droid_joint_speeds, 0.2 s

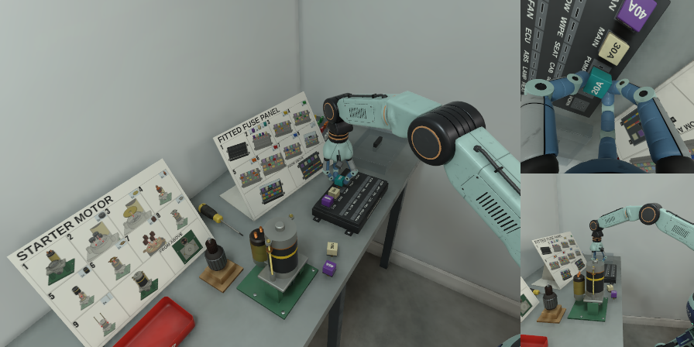R joints 31 49 53 6 70 -29, 545 -338 83, 0 0 -100, 100 -7 0, 14, tips 0 -34 145, 5 4 145, -4 4 145. Torso joints 207. Base. Camera 224 477 774, 49 -63 -60, -83 -55 -10

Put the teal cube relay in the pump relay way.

[0.01, 0.01, 0.10, 0.05, -0.14, -0.01, 0.75, 0.000, 0.000, 0.000, 0.000, 0.000, 0.000, 0.000, 0.000, 0.000, 0.000, 0.000, 0.000, 0.00]
